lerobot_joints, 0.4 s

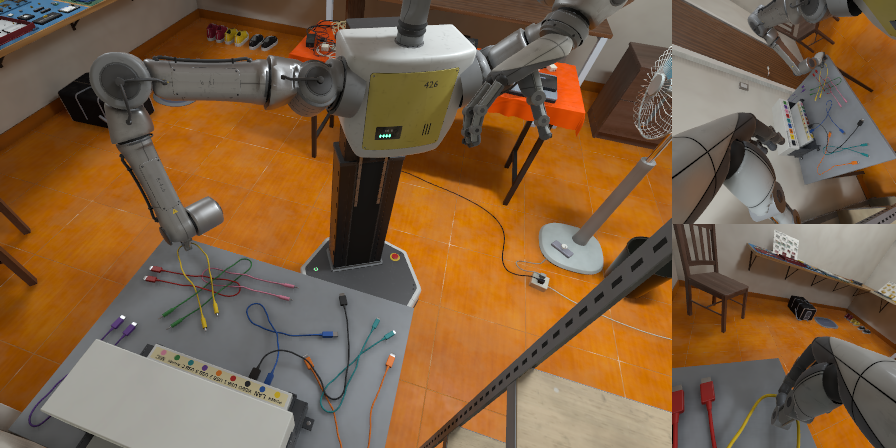R joints 49 103 -113 113 -113 64 18, 140 -627 36, 8 -23 -97, -94 -34 0, 0, tips 19 45 122, 20 57 123, 7 49 67, -11 47 60. L joints -31 146 81 125 131 -42 -26, 440 28 566, 50 0 -86, 13 99 8, 104, tips 9 10 133, 25 -112 135, 7 -113 135, -11 -113 131. Torso joints 773. Base. Camera 879 -369 923, -63 17 -76, 21 98 4
{"right_j1.pos": 49.1, "right_j2.pos": 103.1, "right_j3.pos": -113.0, "right_j4.pos": 113.0, "right_j5.pos": -113.2, "right_j6.pos": 64.2, "right_j7.pos": 17.6, "right_grip.pos": 0, "right_thumb_x.pos": 18.7, "right_thumb_y.pos": 44.7, "right_thumb_z.pos": 122.3, "right_index_x.pos": 19.5, "right_index_y.pos": 56.5, "right_index_z.pos": 123.4, "right_middle_x.pos": 7.2, "right_middle_y.pos": 48.7, "right_middle_z.pos": 67.2, "right_ring_x.pos": -11.1, "right_ring_y.pos": 46.8, "right_ring_z.pos": 60.1, "left_j1.pos": -31.4, "left_j2.pos": 146.4, "left_j3.pos": 81.1, "left_j4.pos": 125.0, "left_j5.pos": 131.1, "left_j6.pos": -41.9, "left_j7.pos": -26.2, "left_grip.pos": 100, "left_thumb_x.pos": 8.8, "left_thumb_y.pos": 9.9, "left_thumb_z.pos": 133.1, "left_index_x.pos": 24.9, "left_index_y.pos": -112.4, "left_index_z.pos": 134.9, "left_middle_x.pos": 6.5, "left_middle_y.pos": -112.6, "left_middle_z.pos": 135.3, "left_ring_x.pos": -11.3, "left_ring_y.pos": -113.3, "left_ring_z.pos": 131.3, "t1.pos": 773.4, "forward.pos": 0.0, "left.pos": 0.0, "turn_left.pos": 0.0}

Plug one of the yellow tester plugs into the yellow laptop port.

{"right_j1.pos": 52.8, "right_j2.pos": 109.4, "right_j3.pos": -109.3, "right_j4.pos": 117.3, "right_j5.pos": -110.3, "right_j6.pos": 70.7, "right_j7.pos": 12.8, "right_grip.pos": 0, "right_thumb_x.pos": 20.7, "right_thumb_y.pos": 60.7, "right_thumb_z.pos": 114.3, "right_index_x.pos": 22.5, "right_index_y.pos": 41.5, "right_index_z.pos": 114.4, "right_middle_x.pos": 7.2, "right_middle_y.pos": 48.8, "right_middle_z.pos": 67.2, "right_ring_x.pos": -11.1, "right_ring_y.pos": 46.8, "right_ring_z.pos": 60.1, "left_j1.pos": -31.4, "left_j2.pos": 146.4, "left_j3.pos": 81.1, "left_j4.pos": 125.0, "left_j5.pos": 131.1, "left_j6.pos": -41.9, "left_j7.pos": -26.2, "left_grip.pos": 100, "left_thumb_x.pos": 8.8, "left_thumb_y.pos": 9.9, "left_thumb_z.pos": 133.1, "left_index_x.pos": 24.9, "left_index_y.pos": -112.5, "left_index_z.pos": 134.8, "left_middle_x.pos": 6.5, "left_middle_y.pos": -112.5, "left_middle_z.pos": 135.3, "left_ring_x.pos": -11.3, "left_ring_y.pos": -113.2, "left_ring_z.pos": 131.3, "t1.pos": 773.4, "forward.pos": 0.1, "left.pos": -0.1, "turn_left.pos": 0.0}
